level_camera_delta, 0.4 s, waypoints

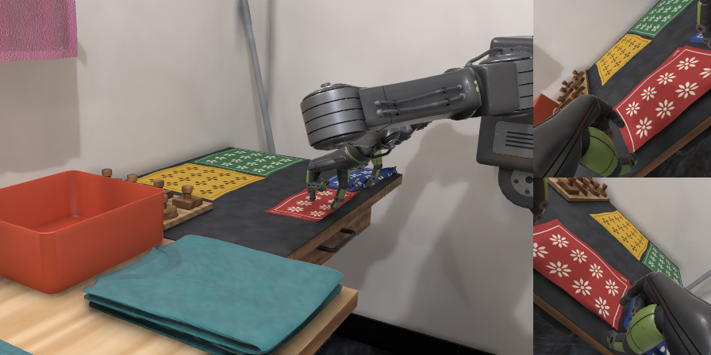R 245 393 1399, -12 99 6, -91 -14 40, 26, tips 15 18 124, 15 75 125, 6 43 74, -10 40 66, -21 39 59. L 138 392 1220, -12 99 8, 78 14 -60, 26, tips 15 -18 124, 16 -76 126, 6 -43 74, -10 -41 66, -22 -40 59. Base. Camera 1201, 1 27 96, 100 -2 0

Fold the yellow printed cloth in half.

R450470531497500495499t500500500i500500500m500500499r500500500l500500499 L449470531498500496501t500501500i500500500m500500500r500500500l500500500 B500500500
